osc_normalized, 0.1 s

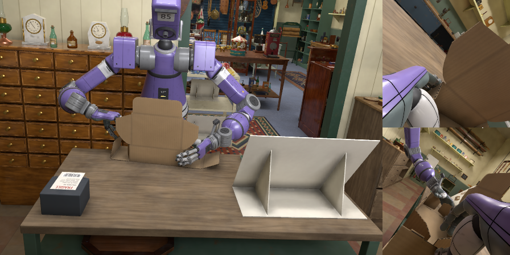R 385 -172 89, 7 44 -89, 14 88 45, 30, tips 15 24 124, 24 69 125, 6 70 125, -10 40 66. L 444 81 63, -7 -99 -10, -98 5 18, 96, tips 20 26 115, 20 -113 121, 4 -113 125, -14 -118 117. Base. Camera 1776 22 630, -94 7 -33, 5 100 7

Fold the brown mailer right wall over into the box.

[-0.008, -0.029, -0.063, -0.115, 0.026, 0.012, -0.20, -0.003, -0.018, -0.001, 0.000, 0.000, 0.000, 0.000, 0.000, 0.000, 0.000, 0.000, 0.000, 0.000, 0.000, 0.000, 0.000, 0.000, 0.000, -1.00, 0.000, 0.000, 0.000, 0.004, 0.011, 0.005, 0.000, 0.000, 0.000, 0.000, 0.000, 0.000, 0.000, 0.000, 0.000]
